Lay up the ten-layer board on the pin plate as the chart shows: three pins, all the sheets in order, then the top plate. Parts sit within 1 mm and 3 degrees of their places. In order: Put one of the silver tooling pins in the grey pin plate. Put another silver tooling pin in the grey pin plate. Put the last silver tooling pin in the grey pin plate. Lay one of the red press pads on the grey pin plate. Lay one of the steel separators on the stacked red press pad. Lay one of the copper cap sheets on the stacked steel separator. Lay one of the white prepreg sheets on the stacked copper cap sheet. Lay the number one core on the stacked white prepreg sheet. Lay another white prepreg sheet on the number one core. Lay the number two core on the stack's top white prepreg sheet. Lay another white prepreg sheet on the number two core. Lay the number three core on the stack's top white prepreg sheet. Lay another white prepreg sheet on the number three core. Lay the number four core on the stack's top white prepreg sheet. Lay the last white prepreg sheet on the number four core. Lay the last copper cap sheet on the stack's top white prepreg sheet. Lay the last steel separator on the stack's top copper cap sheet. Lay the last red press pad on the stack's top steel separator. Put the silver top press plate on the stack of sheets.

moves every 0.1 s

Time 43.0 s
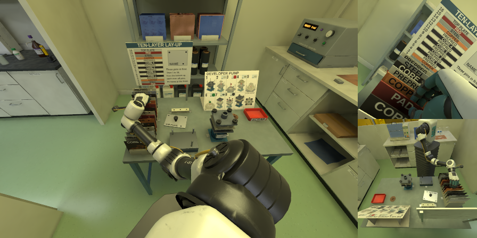C546 R444630408497588548495452588006t515537624i521558626m504558625r487559622l472560610e498622306 E448546

Rt500503501
Rt500499500i500493499m500495500r500494500l500494500
Rt501506498i500495498m501498499r501497499l501495500
Rt502521491i499488495m501495497r501495498
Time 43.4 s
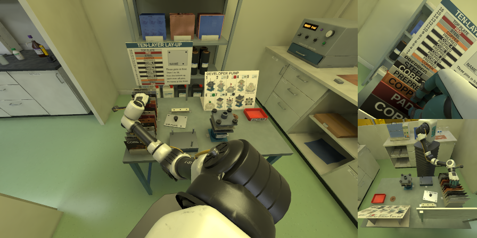C546 R444630408497588548495452587002t515537624i521553626m504554626r487555623l472553610e498622306 E448546

Rt505534482i498482491m501492495r501494497
R500500499t505537480i498480490m500491495
R500495500498501500500
R500489500495501500500t505534481m501491495r501493497l500499499
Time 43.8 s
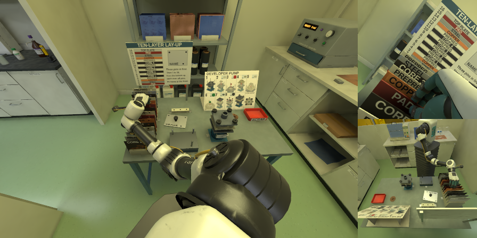C546 R444630408498589546495454588000t515541623i521553625m503554625r487555622l473551610e497622306 E448546

R500483501493499500500
R500481501490498499500i499480490
R500480501487498499500
R499480500486497499500
